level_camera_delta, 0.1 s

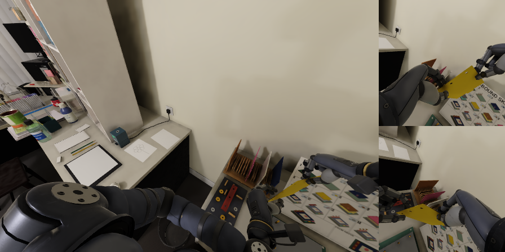R 387 396 208, -3 100 4, -8 -4 100, 0, tips 14 40 124, 23 49 125, 5 54 124, -10 43 56, -22 42 51. L 300 468 181, 87 39 29, 30 4 -95, 16, tips 15 -31 124, 24 -63 125, 6 -62 125, -10 -40 66, -21 -39 59. Base. Camera 739, 0 64 77, 100 0 0

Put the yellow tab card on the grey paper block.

R500500500500500500501t506521491i499495497m500493497r500500499l501499501 L500500500500500500494t500496500i500504500m500504500l500500500
